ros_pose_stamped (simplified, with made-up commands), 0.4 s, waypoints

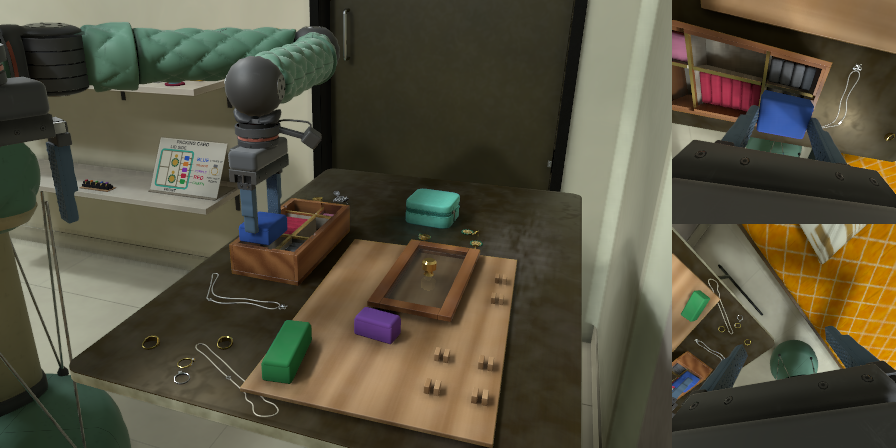R 772 -67 246, 0 0 -100, 0 -100 0, 110. L 601 345 90, 0 0 -100, 41 -91 0, 68. Camera 1320 -184 441, -66 64 -38, 70 72 -1
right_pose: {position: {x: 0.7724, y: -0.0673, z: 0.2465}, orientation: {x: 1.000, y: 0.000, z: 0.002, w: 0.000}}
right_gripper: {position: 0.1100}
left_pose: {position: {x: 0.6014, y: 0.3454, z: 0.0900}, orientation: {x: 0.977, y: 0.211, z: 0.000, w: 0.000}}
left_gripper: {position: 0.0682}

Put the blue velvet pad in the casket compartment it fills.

right_pose: {position: {x: 0.7723, y: -0.0673, z: 0.2465}, orientation: {x: 1.000, y: 0.001, z: 0.002, w: 0.000}}
left_pose: {position: {x: 0.6012, y: 0.3451, z: 0.0804}, orientation: {x: 0.977, y: 0.211, z: 0.000, w: 0.000}}
left_gripper: {position: 0.0597}
